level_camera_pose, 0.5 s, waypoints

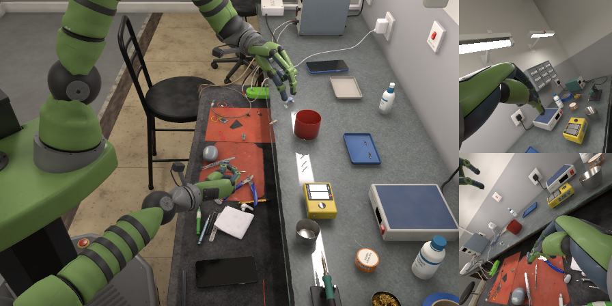R -14 769 777, 16 31 94, 98 8 -19, 0, tips 17 34 146, 16 54 144, 6 34 75. L 140 559 823, 47 67 -58, -42 74 52, 7, tips 17 -26 146, 15 -62 144, 5 -34 82. Camera 895, 0 68 73, 100 0 0
R496692444516531594598508481000t500500500i500500500m500500500 L535640456547567442458574552007t500500500i500500500m500500500

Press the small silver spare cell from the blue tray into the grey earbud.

R490705456519552583597501477000t499502500i500498499m500500499 L535640456547567443457574552008t499506499i500501500m500500501
